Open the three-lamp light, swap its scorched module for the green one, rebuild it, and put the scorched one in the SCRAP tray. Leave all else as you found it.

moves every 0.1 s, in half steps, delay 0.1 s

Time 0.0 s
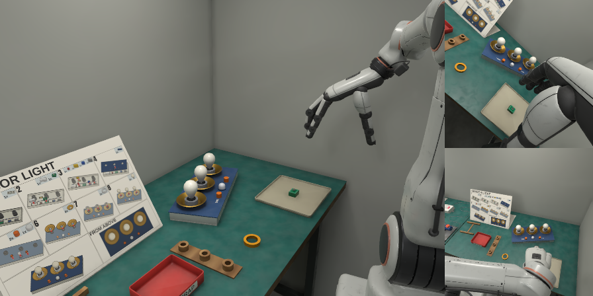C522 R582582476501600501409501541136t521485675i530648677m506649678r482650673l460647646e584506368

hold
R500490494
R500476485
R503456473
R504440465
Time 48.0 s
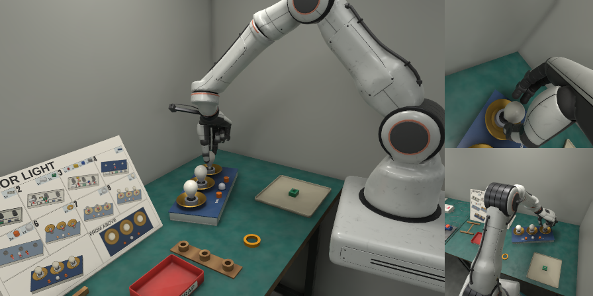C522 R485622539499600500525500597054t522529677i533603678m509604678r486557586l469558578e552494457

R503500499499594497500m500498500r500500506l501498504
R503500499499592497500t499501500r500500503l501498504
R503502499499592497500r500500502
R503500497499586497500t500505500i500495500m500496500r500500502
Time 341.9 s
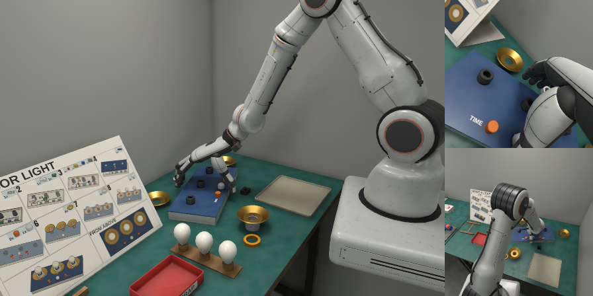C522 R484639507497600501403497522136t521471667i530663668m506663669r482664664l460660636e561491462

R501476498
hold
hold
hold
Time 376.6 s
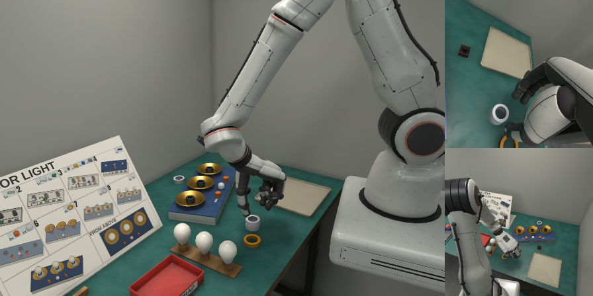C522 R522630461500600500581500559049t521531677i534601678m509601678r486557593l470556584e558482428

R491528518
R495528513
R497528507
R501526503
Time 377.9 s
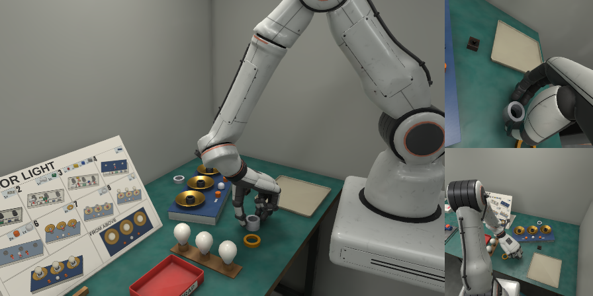C522 R520642464500600500581500559042t522536677i534599678m509598678r486557594l470556584e548488431

Rt500505500i500496500m500495500
Rt500500499i500496500m500500501
Ri500496500m500501500
Rt500502499i500501500m500499499
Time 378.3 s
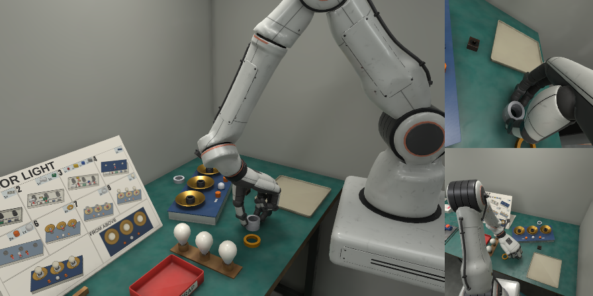C522 R520642464500600500581500559036t522537677i534594678m509596679r486557594l470556584e548488431

Rt500510498i500498499m500495498r500500499l500500499
Rt501515498i499495499m500493498r500500496l501500496
Ri499494499m500492498l501501496
Rr500500496l501501496
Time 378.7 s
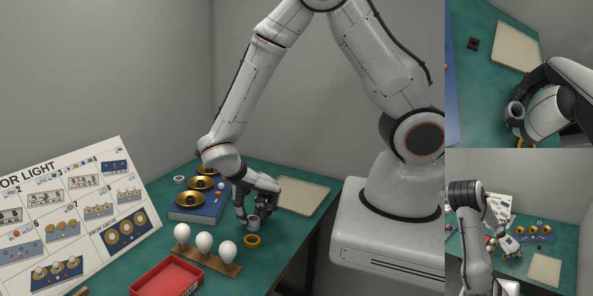C522 R520642464500600500581500559034t522540676i534594678m509595678r486557591l470556582e548488431

Rt501513496i499494498r500500496l501501496
Rt501514496r500501496
Rr500501496l500501497
Ri499493498m499492497r500501496l500501497
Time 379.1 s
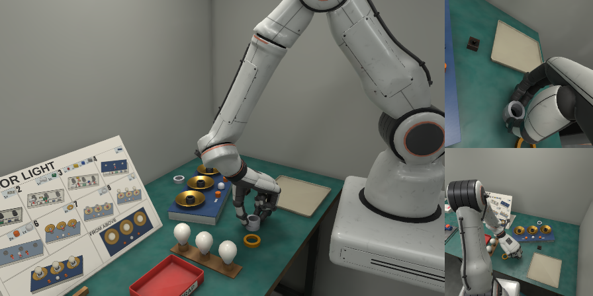C522 R520642464500600500581500559033t522540676i534594678m509595678r486557586l470557577e548488431

R502492501t501515496r499501496l500501497
R502484501m500491497r499501497l500501497
R502476501r499501497
R499472502500498500500t501516496r500502498l500501498
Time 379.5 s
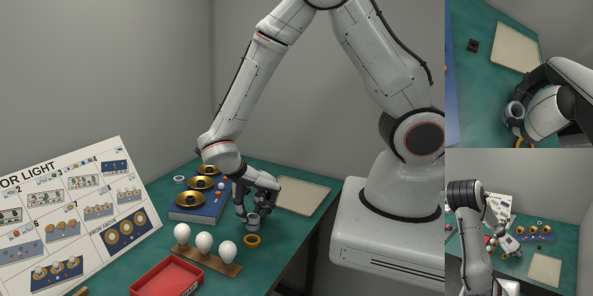C522 R520639464500600500581500559033t522540676i534593677m509595678r486558581l469559574e549487431

R480462511500482500500
R461456521500462500500
R447464530500450500500t501518496i499492499m499490497r499502499
R438478535500442500500i499492498
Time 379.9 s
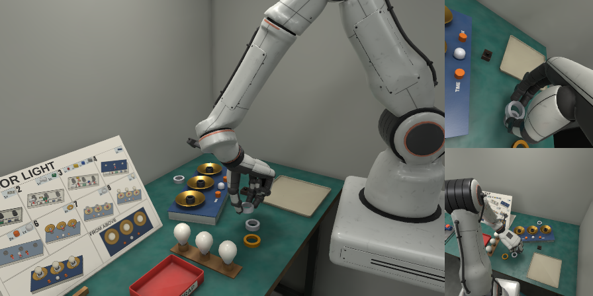C522 R514631467500600500568500574033t522540676i534593677m509595678r486560580l469559572e555484429

R435486536502438501500
R436488534502438501500t501518495
R439488533502440501500
R438488535501438503500
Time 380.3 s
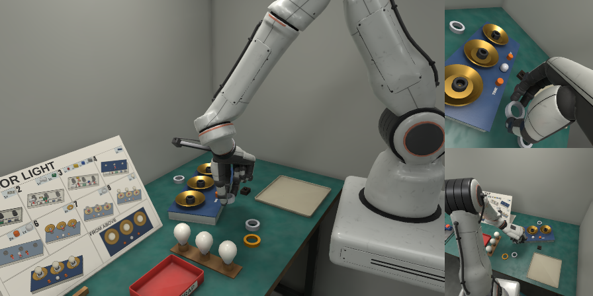C522 R499628475501600499527500596032t522540677i534593678m508594678r485561579l469560572e557482430

R438488535501438503500
R436486534501440503500
R441488532500448504500
R447488528500458504500
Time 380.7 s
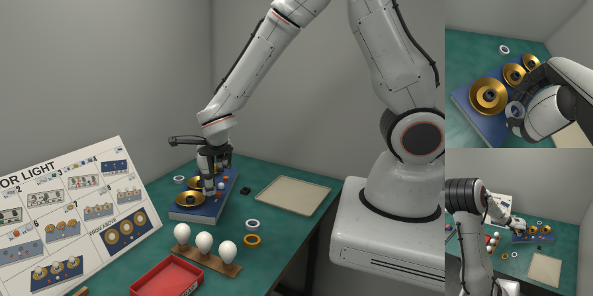C522 R485626482502600499482501598032t522540677i534593678m508595678r485561579l469560572e559481432

R460490523501472503500
R472494516501482503500
R485496509
R498498504501498503500
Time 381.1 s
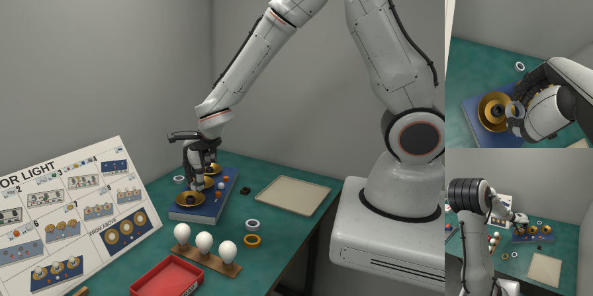C522 R477624487501600500463501593032t522540677i534593678m508595678r485561579l469560572e559482436

R503498499
hold
R499500497
R488508493501500503500
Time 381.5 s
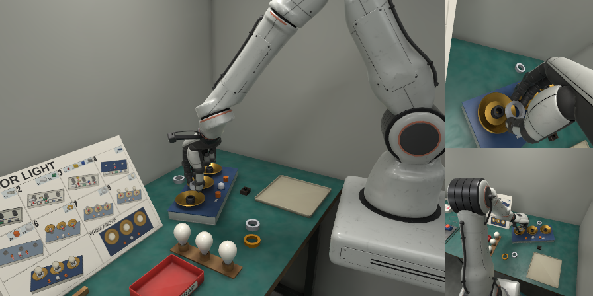C522 R477624487500600500462500593032t522540677i534593678m508595678r485561579l469560572e559482436

R477518488
R479528489502500501500
R483530493
R493528495
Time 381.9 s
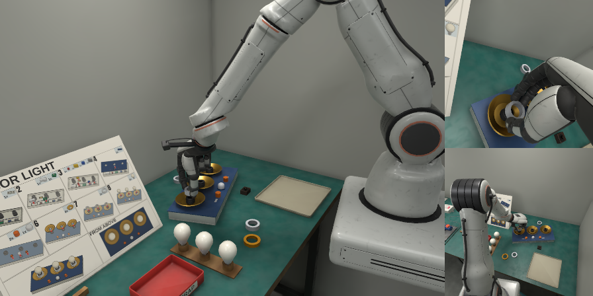C522 R473629485500600501462499593032t522540677i534593678m508595678r485561579l469560572e554485436

R498522499
R502518501t500518495
R502514501497500501500
R502508501
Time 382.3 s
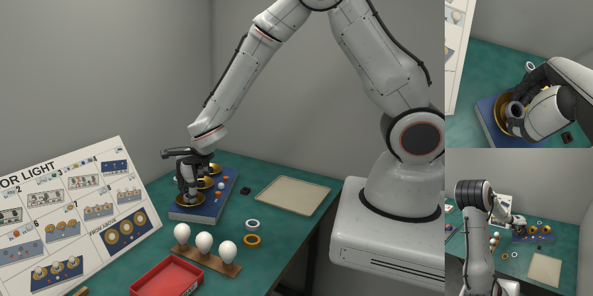C522 R472635484500600501462499593032t522540677i534593678m508595678r485561579l469560572e550488437

R502500501500500500500
hold
hold
R501500503500542500500
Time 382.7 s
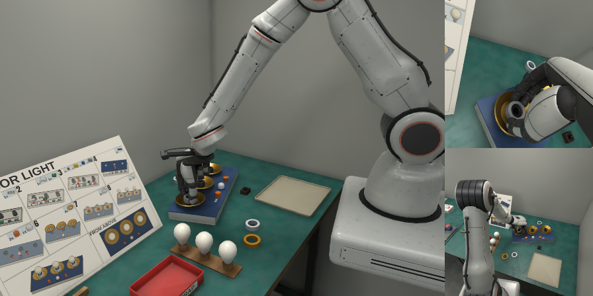C522 R472635484500600500463500593032t521540677i534592677m508594678r485561579l469560572e549488437

R503500503500584500500
R504500502500598500500
R504500502498598499500
R504500500498598499500
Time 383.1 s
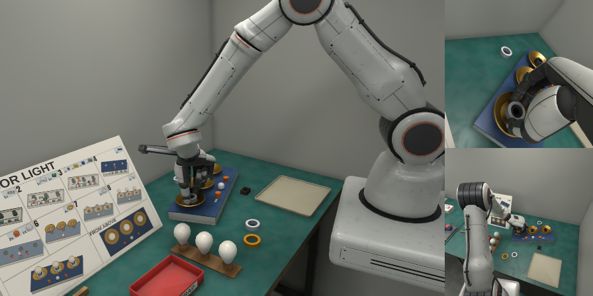C522 R471635485499600501520499598032t521539677i534592677m508594678r485561579l469560572e542494435

R506502500498598499500
R506500500498598499500
R507500499496598498500
R507502499496600498500
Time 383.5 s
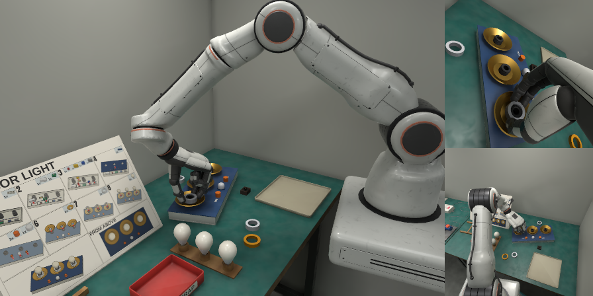C522 R472635486499600502581500558032t521539677i534592677m508594678r485561579l469560572e531507439

R507500499496598498500
R508500497497598501500
R508500497497598501500
R509500495496600500500
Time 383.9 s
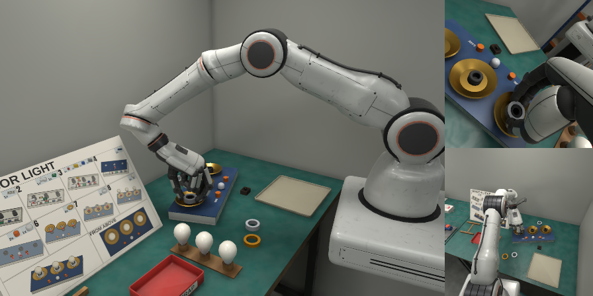C522 R472635486500600502599501488032t522539677i534592677m508593678r485561579l469560572e525522449

R509500495495598502500
R507500494497598503500
R508498492497592501500t501515497i499497500m500495498
R507498494496556500500t500505499i500499500m500498499
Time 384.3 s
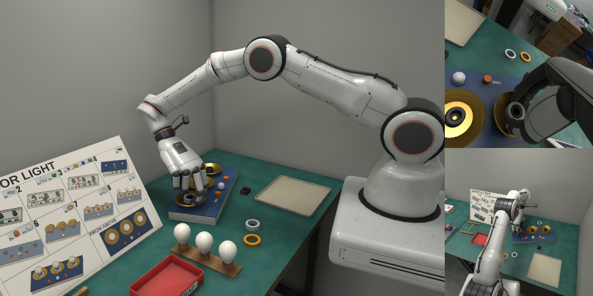C522 R473635486500600502564501424032t521538677i534591677m508592677r485561579l469560572e528526460

R505498493495520502500t501500500i500501500m500501500
R504494495t502500500i500502500m500502500
R503488499497494501500t502500500i500503500m500503500
R502490501500458500500t501500499i500503500m500503500
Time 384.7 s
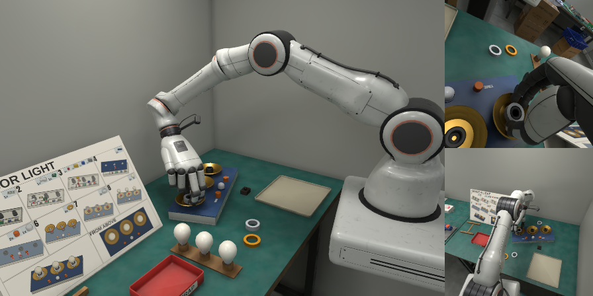C522 R473635485500600500552500414038t520534677i534592677m508594677r485561579l469560572e531523463

R500494500500422500500t501498499i500505500m500505500r500499502l500499502
R498500499500406500500t500497500i500505501
R498500499503402499500t500498500i500504501r500497508l501497507
R498498499503402499500i500503500m501502500r500498506l501498504
